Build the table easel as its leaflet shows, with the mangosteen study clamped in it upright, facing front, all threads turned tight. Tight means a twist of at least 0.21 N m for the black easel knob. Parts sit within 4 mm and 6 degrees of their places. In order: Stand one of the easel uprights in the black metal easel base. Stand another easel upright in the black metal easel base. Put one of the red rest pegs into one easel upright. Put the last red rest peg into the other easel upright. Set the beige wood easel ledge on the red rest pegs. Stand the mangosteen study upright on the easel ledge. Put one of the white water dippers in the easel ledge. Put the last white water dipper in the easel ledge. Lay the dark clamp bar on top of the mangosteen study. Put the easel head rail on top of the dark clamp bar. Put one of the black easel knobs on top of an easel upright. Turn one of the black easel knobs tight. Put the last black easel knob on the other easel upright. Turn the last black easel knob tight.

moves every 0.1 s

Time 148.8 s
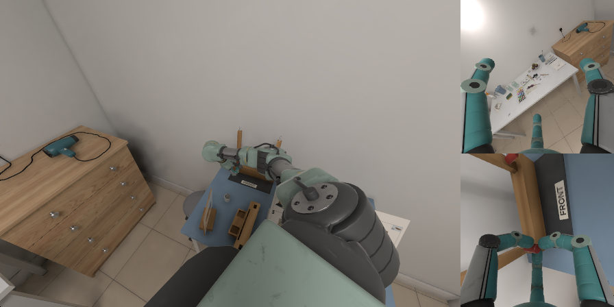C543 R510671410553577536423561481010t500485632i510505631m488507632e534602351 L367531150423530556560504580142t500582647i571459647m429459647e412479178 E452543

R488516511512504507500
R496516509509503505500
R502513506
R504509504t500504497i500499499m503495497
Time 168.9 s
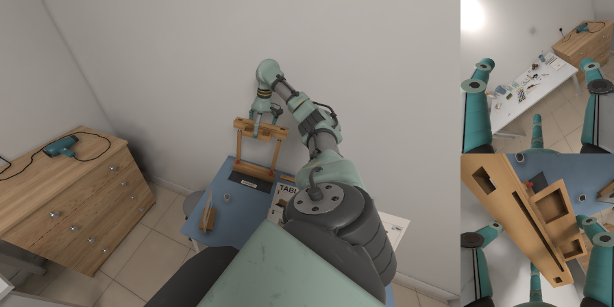C543 R534611416501600500401501486111t500439647i563536646m449524648e566572357 L367530151423530556560504580142t500582647i571459647m429459647e411479177 E452543

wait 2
R500498498
R499500498501500500500
R498502498
R499503498i479485502
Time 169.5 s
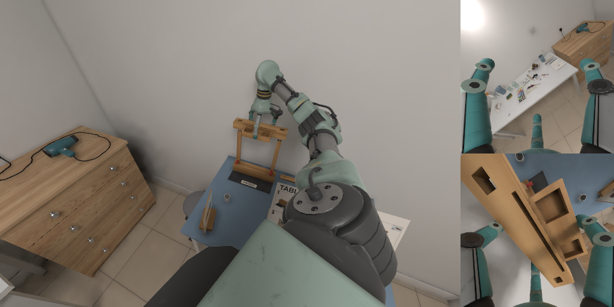C543 R533612416501600501401501486111t500439647i563535646m449525648e566572357 L367530151423530556560504580142t500582647i571459647m429459647e411479177 E452543

R499504498
R500504498
R500505498
R500504498
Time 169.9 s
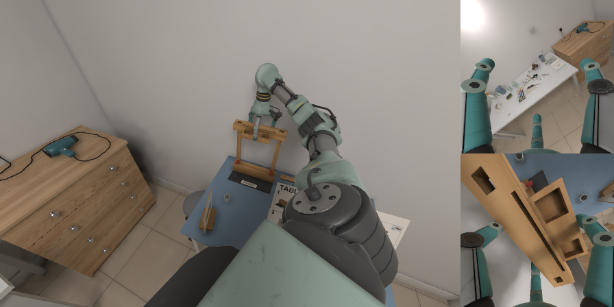C543 R533614416501600501401501486111t500439647i564535646m450525648e566573356 L367530151423530556560504580142t500582647i571459647m429459647e411479177 E452543

R500504498e496508499
R500504498e496508499
R500504498
R501504498m512503500
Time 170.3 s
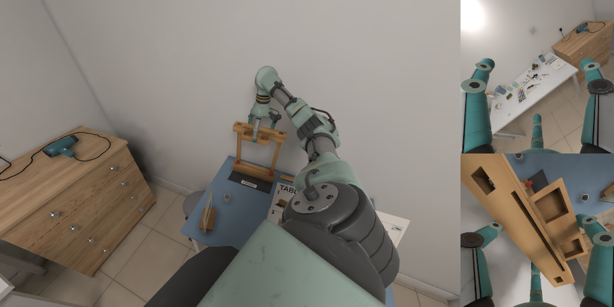C543 R533617416501600501401501486111t500439647i564535646m450525648e566576356 L367531151423530556560504580142t500582647i571459647m429459647e411479177 E452543

R501504498
R501503498
R500501498
R500500499i476489503m510498500
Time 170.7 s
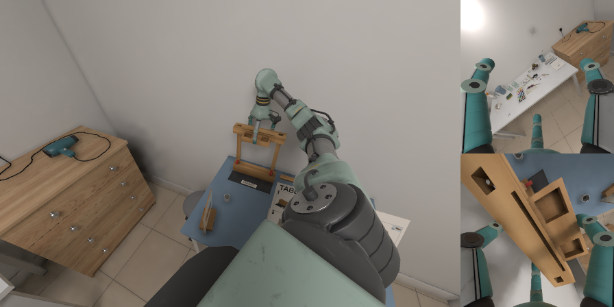C543 R533619416501600501401501486111t500439647i564535646m450525648e566577356 L367531151423530556560504580142t500582647i571459647m429459647e411479177 E452543

R500501498
R500502498
R500503498i478487502m511500500
R501504498
